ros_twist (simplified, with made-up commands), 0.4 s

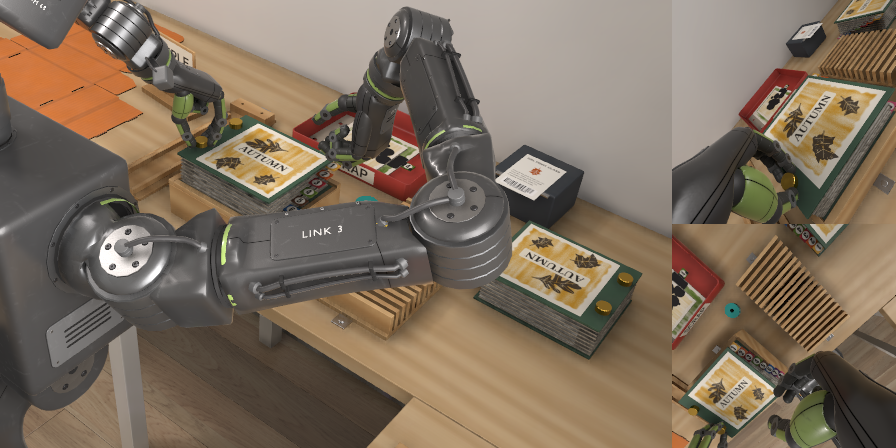R 433 -156 1021, -6 89 -46, 2 -46 -89, 21, tips 15 29 124, 24 64 125, 6 65 125, -10 40 66, -21 39 60. L 424 77 914, 1 0 -100, -92 39 0, 13, tips 15 -33 124, 24 -61 125, 6 -60 125, -9 -41 57, -21 -40 52. Base. Camera -381 -716 1632, 66 43 -62, 59 -80 7

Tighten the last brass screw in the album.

right_twist: {linear: {x: -0.001, y: -0.001, z: 0.000}, angular: {x: 0.00, y: 0.00, z: 0.00}}
right_gripper: {position: 0.020}
right_thumb: {thumb_x: 0.000, thumb_y: 0.000, thumb_z: 0.000}
right_index: {index_x: 0.000, index_y: 0.000, index_z: 0.000}
right_middle: {middle_x: 0.000, middle_y: 0.000, middle_z: 0.000}
right_ring: {ring_x: 0.000, ring_y: 0.000, ring_z: 0.000}
right_little: {little_x: 0.000, little_y: 0.000, little_z: 0.000}
left_twist: {linear: {x: 0.002, y: 0.000, z: 0.002}, angular: {x: 0.00, y: -0.01, z: -1.32}}
left_gripper: {position: 0.000}
left_thumb: {thumb_x: -0.002, thumb_y: 0.003, thumb_z: 0.002}
left_index: {index_x: 0.000, index_y: 0.000, index_z: 0.000}
left_middle: {middle_x: 0.001, middle_y: 0.003, middle_z: 0.001}
left_ring: {ring_x: -0.002, ring_y: -0.004, ring_z: -0.003}
left_little: {little_x: -0.001, little_y: -0.002, little_z: -0.002}
cmd_vel: {linear: {x: 0.000, y: 0.000}, angular: {z: 0.000}}
